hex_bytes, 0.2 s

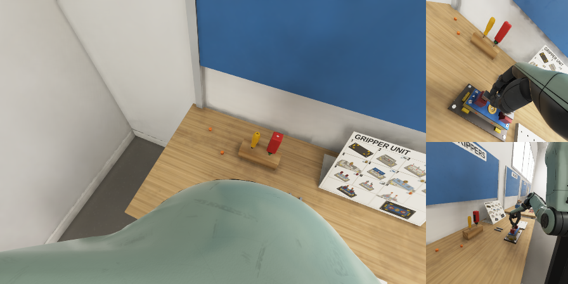R 233 800 89, 1 100 -2, 38 1 93, 3, tips 20 44 148, 31 67 150, 8 66 150, -14 51 67. Base. Camera 942, 0 86 51, 100 0 0

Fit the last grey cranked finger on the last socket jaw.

80380682181B7D27FBFFF800800800800800800800800800800800800800800800
